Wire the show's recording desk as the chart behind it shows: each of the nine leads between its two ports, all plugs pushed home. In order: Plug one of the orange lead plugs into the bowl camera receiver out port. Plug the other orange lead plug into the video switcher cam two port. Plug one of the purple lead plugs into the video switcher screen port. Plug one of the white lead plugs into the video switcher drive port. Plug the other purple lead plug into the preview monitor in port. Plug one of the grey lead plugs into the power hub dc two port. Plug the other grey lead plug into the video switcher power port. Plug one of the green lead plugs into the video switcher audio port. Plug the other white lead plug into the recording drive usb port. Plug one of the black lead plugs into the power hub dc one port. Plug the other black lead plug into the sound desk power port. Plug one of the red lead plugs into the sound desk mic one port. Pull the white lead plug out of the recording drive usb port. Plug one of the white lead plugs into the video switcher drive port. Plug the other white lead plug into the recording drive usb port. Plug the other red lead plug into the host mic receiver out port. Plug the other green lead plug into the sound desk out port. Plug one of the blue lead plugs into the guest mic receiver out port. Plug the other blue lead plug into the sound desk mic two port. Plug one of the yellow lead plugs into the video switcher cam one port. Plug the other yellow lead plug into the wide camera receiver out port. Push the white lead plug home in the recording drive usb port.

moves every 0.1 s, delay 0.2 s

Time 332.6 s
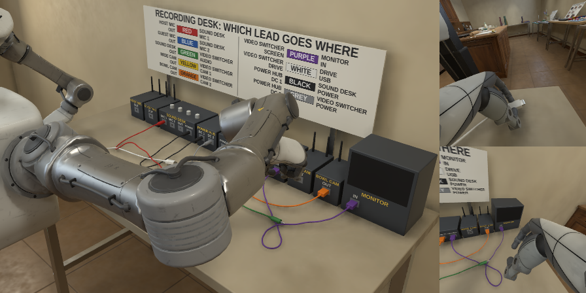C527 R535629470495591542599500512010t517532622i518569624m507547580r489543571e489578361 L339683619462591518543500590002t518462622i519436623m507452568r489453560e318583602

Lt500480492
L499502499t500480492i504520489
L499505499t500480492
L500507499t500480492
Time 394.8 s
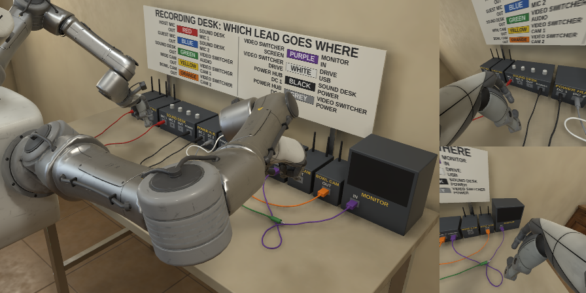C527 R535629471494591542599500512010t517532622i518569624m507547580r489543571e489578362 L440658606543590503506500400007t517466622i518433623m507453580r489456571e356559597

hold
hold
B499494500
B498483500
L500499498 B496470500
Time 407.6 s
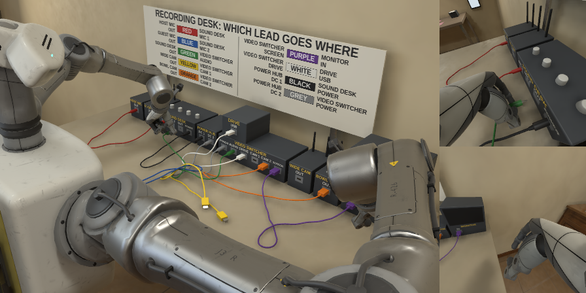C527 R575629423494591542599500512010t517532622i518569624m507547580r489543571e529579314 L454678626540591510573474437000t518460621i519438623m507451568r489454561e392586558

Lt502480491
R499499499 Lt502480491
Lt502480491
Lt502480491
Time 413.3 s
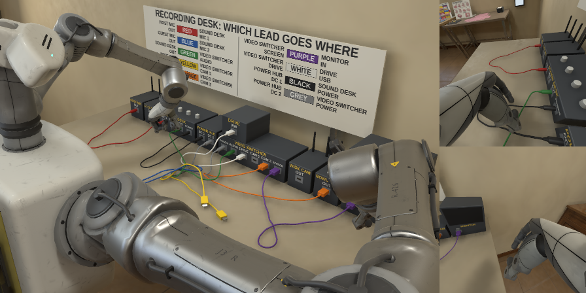C527 R575629423494591542599500512010t517532622i518569624m507547580r489543571e529578314 L458664600527591531596478481007t517466622i518432623m507453580r489456571e402570552

L508494447499470503500
L508494448499470503500e529502491
L508494449499470503500
L507494451500471503500
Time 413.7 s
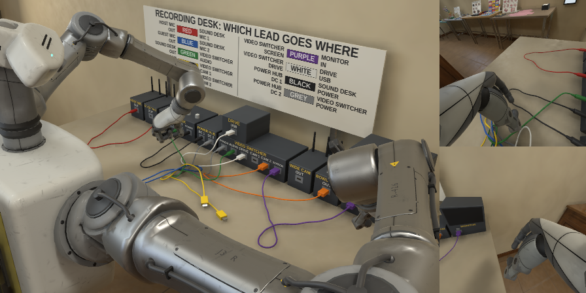C527 R575629423494591542599500512010t517532622i518569624m507547580r489543571e529579314 L460661579508592539596482522007t517466622i518432623m507453580r489457571e412569549

L506495456499474503500
L505496463499478502500
L503497472499483501500
L502498479499488501500
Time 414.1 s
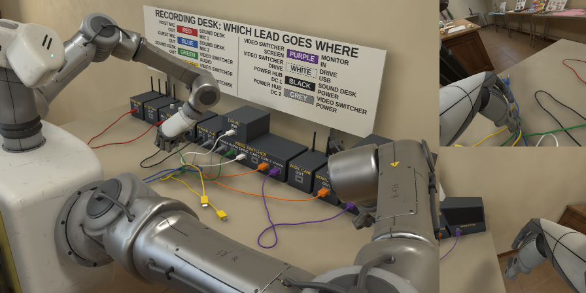C527 R575629423494591542599500512010t517532622i518569624m507547580r489543571e529579314 L463658560489591539581485557007t517466622i518432623m507453580r489457571e418570547

L501499485499492501500
L500499490500494501500
L500499494500496500500
L499499496
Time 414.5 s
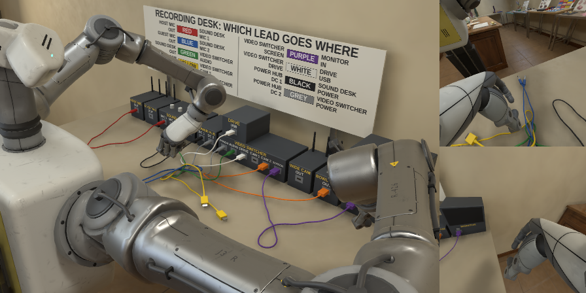C527 R575629423494591542599500512010t517532622i518569624m507547580r489543571e529579314 L464658552482591537571486569007t517466622i518432623m507453580r489457571e420570546

L499499498499499500500
hold
hold
hold
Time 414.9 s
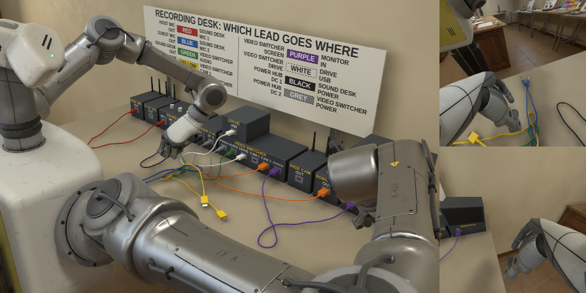C527 R575629423494591542599500512010t517532622i518569624m507547580r489543571e529579314 L464657550480591536569487571007t517466622i518432623m507453580r489457571e420571546

B500503500
B501511500
B502523500
B503535499
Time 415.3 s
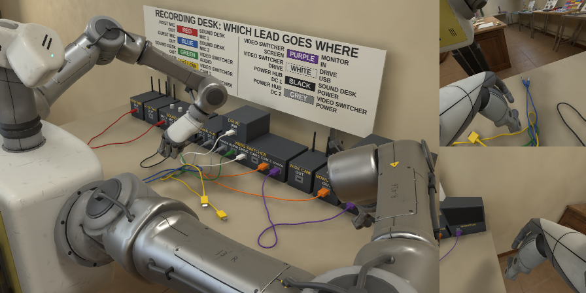C527 R575629423494590542599501512010t517532622i518569624m507547580r489543571e528579315 L463657551480591536569487571007t517466622i518432623m507453580r489457571e419571548

B504545499
B505553500
B505560500
B506565500
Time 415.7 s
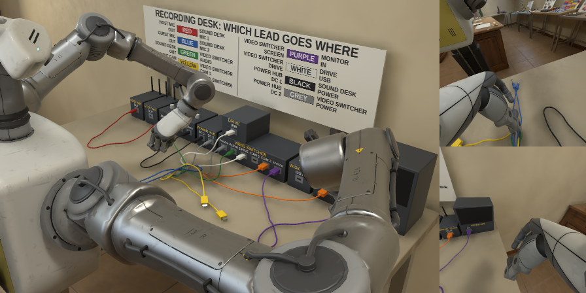C527 R562629437495591542599500512010t517532622i518569624m507547580r489543571e516578328 L451658565480591536569487571007t517466622i518432623m507453580r489457571e407571561

B506568499
B506569500
B506568500
B506564500
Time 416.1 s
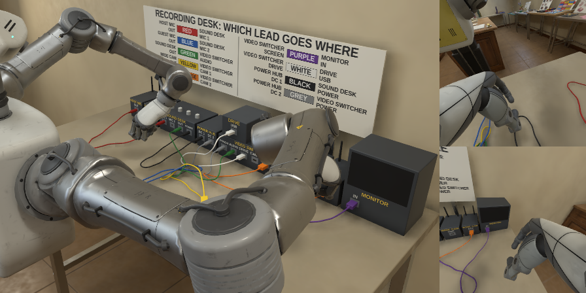C527 R544629457495591542599500512010t517532622i518569624m507547580r489543571e497578349 L433658585480591536569487571007t517466622i518432623m507453580r489457571e389571581

B505559499
B504551500
B504541500
B503530500
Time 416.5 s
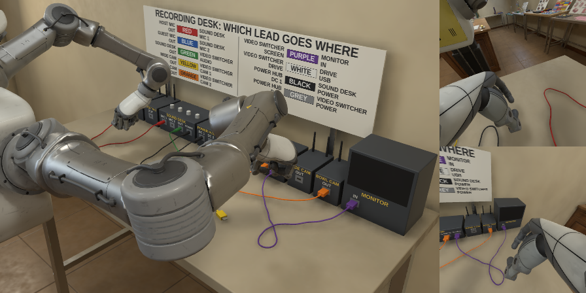C527 R527629476495591542599500512010t517532622i518569624m507547580r489543571e480579367 L416658604480591535569487571007t517466622i518432623m507453580r489457571e373571599

B502519500
hold
hold
hold
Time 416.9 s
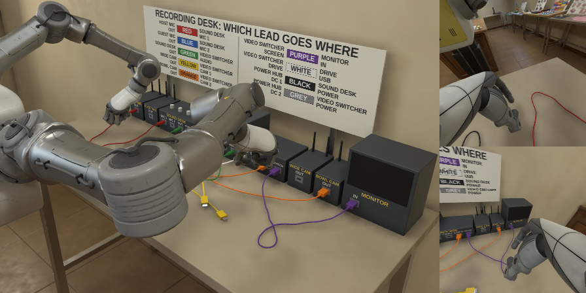C527 R521629483495591542599500512010t517532622i518569624m507547580r489543571e475579374 L410658611481592535569487571007t517466622i518432623m507453580r489457571e367571606

hold
hold
hold
hold
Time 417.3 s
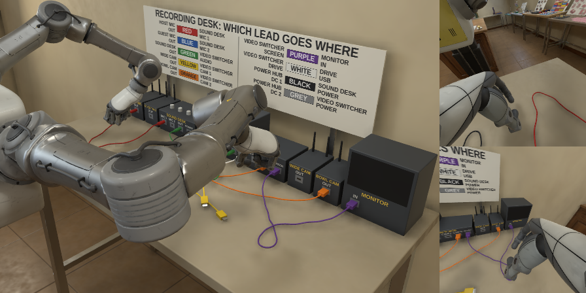C527 R521629482494591542599500512010t517532622i518569624m507547580r489543571e475579373 L411657610480591536569487571007t517466622i518432623m507453580r489457571e367571606

hold
L499499498500499500500t500501500i500499500
L501500492500495500500t499502500i499498500
L504502484499489500500
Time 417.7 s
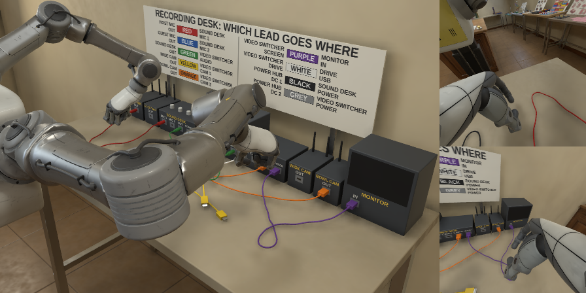C527 R521629482495591542599500512010t517532622i518569624m507547580r489543571e475579373 L410657610480591536569487571007t517466622i519432623m507453580r489457571e367571606

L508504474498481500500
L511505466497475500500
L512506460497472501500
L513506458497470501500
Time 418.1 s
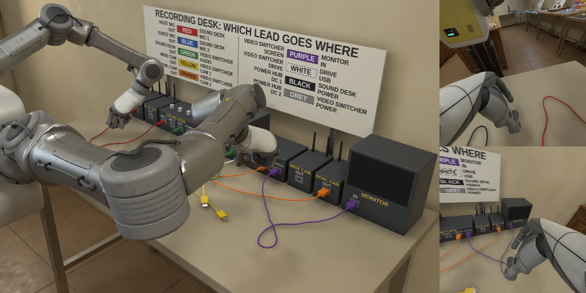C527 R521629482495591542599500512010t517532622i518569624m507547580r489543571e475579373 L414659600472592528549489586010t517468622i518430623m507453580r489457571e369574606

L513506457497469500500
L512506458496469500500
L512506458496469500500e493507505
L512507458496469499500
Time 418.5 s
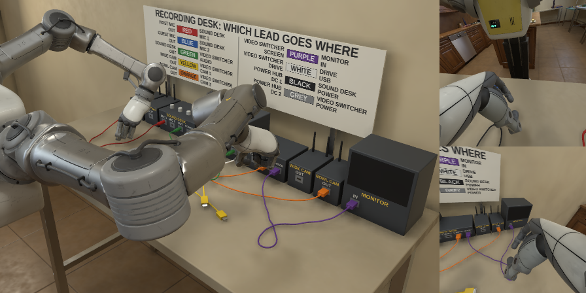C527 R521629482495591542599500512010t517532622i518569624m507547580r489543571e475579373 L419662581462592510509493599010t517468622i518430623m507453580r489457571e368578608

L512506457497469499500
L511506457497469500500
L511506458496469500500
L510509459496470499500
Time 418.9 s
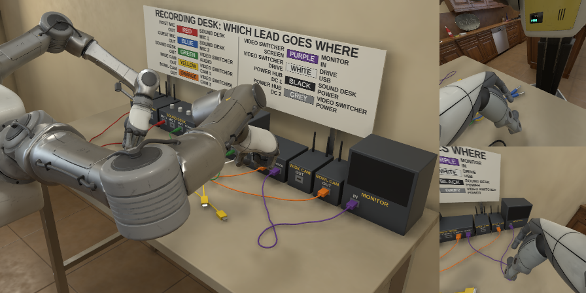C527 R521629482495591542599500512010t517532622i518569624m507547580r489543571e475578373 L425664563461591490466496594010t517468622i518430623m507453580r489457571e365580609

L507516464497474499500
L503522471498480499500
L499523480498488499500
L497520489499494499500
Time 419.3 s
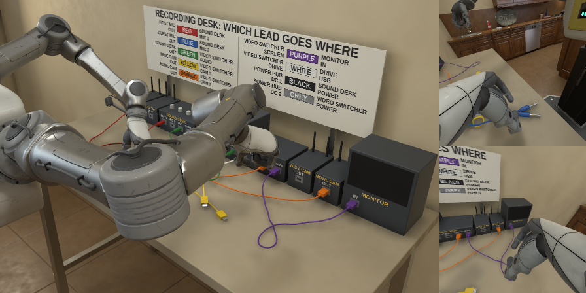C527 R521629482495591542599500512010t517532622i518569624m507547580r489543571e475578374 L429671547467591474435498576010t517468622i518430623m507453580r489457571e363583611

L497516495
L497511497500499499500
L497507498
L498504499
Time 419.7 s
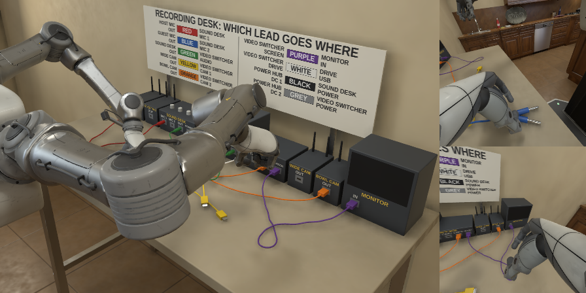C527 R521629482495591542599500512010t517532622i518569624m507547580r489543571e475578374 L429678544469590471431499572010t517468622i518430623m507453580r489457571e363588612

hold
hold
hold
L492500494
L486502488500502499500
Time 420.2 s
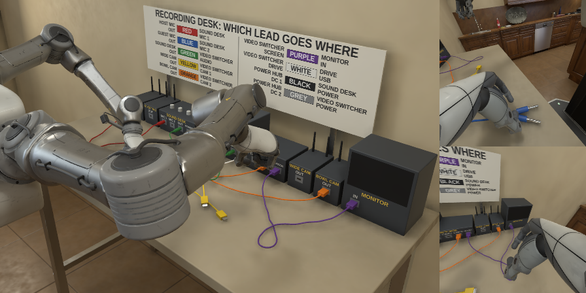C527 R521629482495591542599500512010t517532622i518569624m507547580r489543571e475578374 L428679544469591471431500572010t517468622i518430623m507453580r489457571e363589612

L481503484500503499500
L480503483500503500500
L480503483500502500500
L480503483500503500500
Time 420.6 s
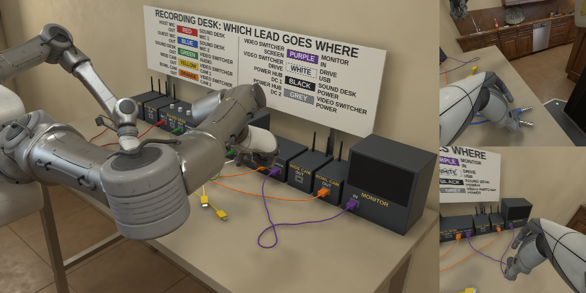C527 R521629482495591542599500512010t517532622i518569624m507547580r489543571e475578374 L423680539469591472433500574010t517468622i518430623m507453580r489457571e363589612

L482506485
L486508488499502500500
L493510494
L501510501
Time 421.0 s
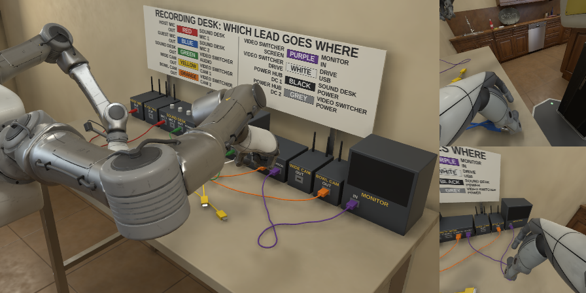C527 R521629482495591542599500512010t517532622i518569624m507547580r489543571e475578374 L416682532468591473435500576010t517468622i518430623m507453580r489457571e363590612

L507506507
L510502509
L511499510
L510499510
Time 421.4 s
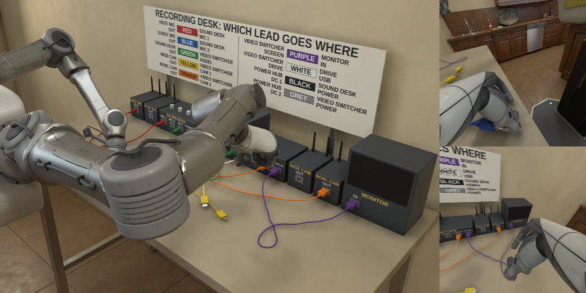C527 R521629482495591542599500512010t517532622i518569624m507547580r489543571e475578374 L417686533468590472436501577010t517468622i518430623m507453580r489457571e364593612

L510499510
L511499510
L511499509
L510500509
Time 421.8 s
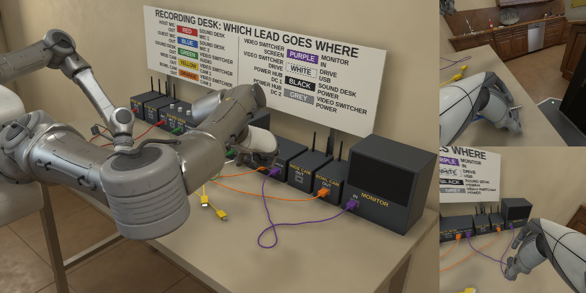C527 R521629482495591542599500512010t517532622i518569624m507547580r489543571e475578374 L422686537467590472436500577010t517468622i518430623m507453580r489457571e365594611

L508501508
L506502507t500501501
L503504504
hold
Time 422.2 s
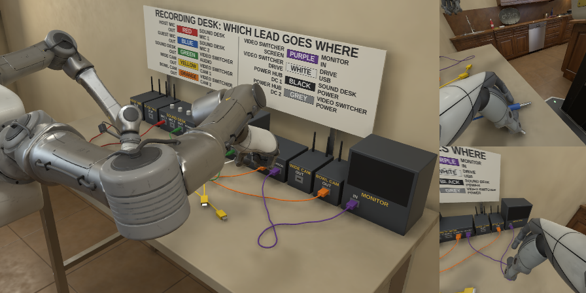C527 R521629482495591542599500512010t517532622i518569624m507547580r489543571e475578374 L426685541468590473436500577010t517468622i518430623m507453580r489457571e366595611

L499505501
L499504501500500499500
hold
hold
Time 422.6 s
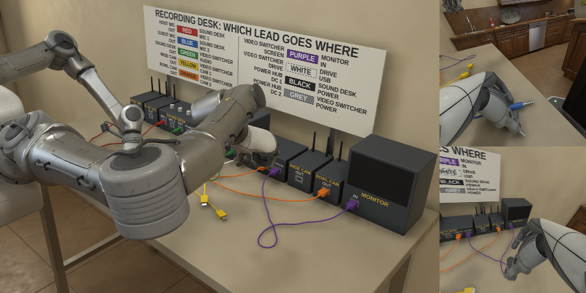C527 R521629482495591542599500512010t517532622i518569624m507547580r489543571e475578374 L427686541467591473436500577010t517468622i518430623m507453580r489457571e367594611

Lt500499500i500501500
Lt501495500i501504500
hold
Lt501495500i501505500
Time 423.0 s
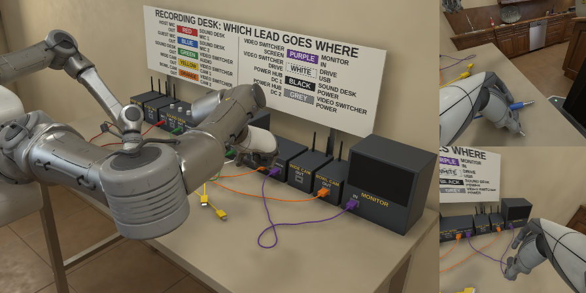C527 R521629482495591542599500512010t517532622i518569624m507547580r489543571e475578374 L427686541468591474435499576010t517468622i518431623m507453580r489457571e367594611

Lt501495500i500505500
Lt501495500
Lt500498499i500501499
Lt501491497i502509496m500500498r500500498
